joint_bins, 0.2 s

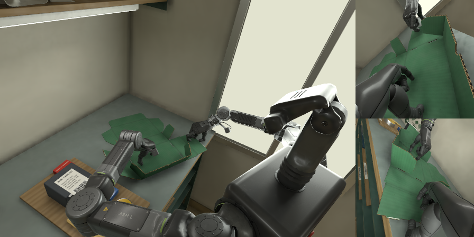R joints 60 56 -68 85 111 -51 -60, 510 -238 852, 10 15 -98, 34 92 18, 31, tips 15 14 107, 16 77 107, 6 44 74, -10 40 66, -22 39 60. L joints 69 32 -74 86 80 -54 -18, 522 52 864, 2 -1 -100, -41 91 -2, 41, tips 12 -10 120, 15 -87 122, 6 -44 75, -10 -40 66, -21 -39 60. Torso joints 289. Base. Camera -61 448 1621, 59 -56 -58, -60 -79 14

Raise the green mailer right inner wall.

129 130 129 130 128 126 129 74 129 129 128 128 128 128 128 128 128 128 128 128 128 128 128 128 128 128 128 128 128 128 120 128 128 128 128 128 128 128 128 128 128 128 128 128 128 128 128 128 128 128
